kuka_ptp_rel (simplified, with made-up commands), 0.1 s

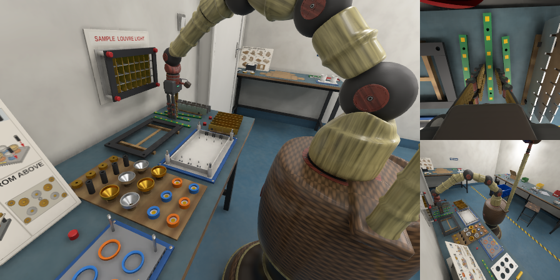R joints 14 47 22 58 0 53 -24, 754 -185 21, -1 0 -100, 17 -99 0, 25. Torso joints 140. Base. Camera 149 530 412, 41 -76 -50, -86 -50 7

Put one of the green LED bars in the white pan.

GRIP(0.0)
